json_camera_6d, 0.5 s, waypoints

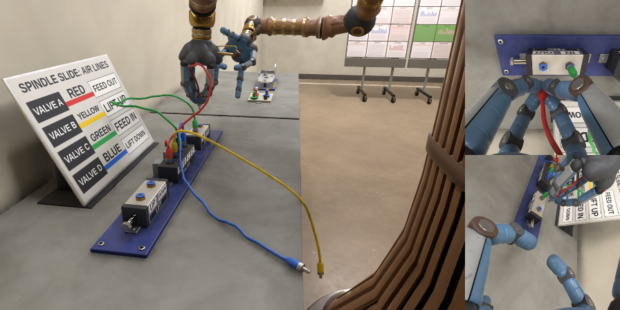R -11 -317 1312, -35 75 -55, -92 -16 36, 27, tips 0 -24 163, 146 0 157, 0 23 163, -146 0 158. L -106 -183 1144, -7 92 39, 58 35 -73, 7, tips 0 13 178, 13 -1 179, -1 -14 178, -14 0 179. Base. Camera 414, 0 -93 -38
{"right": {"position": [-0.011, -0.317, 1.312], "rotation": [-0.179, -0.635, -0.752, -0.919, -0.164, 0.357], "gripper": 0.027, "thumb": [0.000, -0.024, 0.163], "index": [0.146, 0.000, 0.157], "middle": [0.000, 0.023, 0.163], "ring": [-0.146, 0.000, 0.158]}, "left": {"position": [-0.106, -0.183, 1.144], "rotation": [0.812, -0.176, 0.557, 0.580, 0.354, -0.733], "gripper": 0.007, "thumb": [0.000, 0.013, 0.178], "index": [0.013, -0.001, 0.179], "middle": [-0.001, -0.014, 0.178], "ring": [-0.014, 0.000, 0.179]}, "base": [0.000, 0.000, 0.000]}

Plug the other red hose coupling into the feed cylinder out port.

{"right": {"position": [-0.010, -0.317, 1.312], "rotation": [-0.178, -0.635, -0.752, -0.919, -0.164, 0.357], "gripper": 0.027, "thumb": [0.000, -0.024, 0.163], "index": [0.147, 0.000, 0.157], "middle": [0.000, 0.024, 0.163], "ring": [-0.146, 0.000, 0.158]}, "left": {"position": [-0.108, -0.159, 1.156], "rotation": [0.812, -0.174, 0.557, 0.579, 0.361, -0.731], "gripper": 0.000, "thumb": [-0.001, -0.016, 0.157], "index": [-0.030, 0.000, 0.143], "middle": [0.000, 0.025, 0.146], "ring": [0.029, 0.000, 0.144]}, "base": [0.000, 0.000, 0.000]}
